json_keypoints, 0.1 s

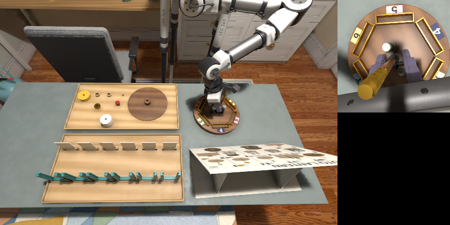R 533 213 874, 2 42 -91, 100 -6 0, 30. Base. Camera 995 74 1509, -50 -10 -86, -24 97 2
{"arm": {"points": [529.8, 162.5, 982.8, 507.5, 214.6, 874.1, 557.5, 211.8, 874.1]}, "base": [0.0, 0.0, 0.000]}

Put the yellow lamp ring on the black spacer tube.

{"arm": {"points": [530.5, 159.3, 1002.3, 506.6, 211.2, 893.4, 559.5, 207.3, 892.9]}, "base": [-0.1, 0.0, 0.000]}
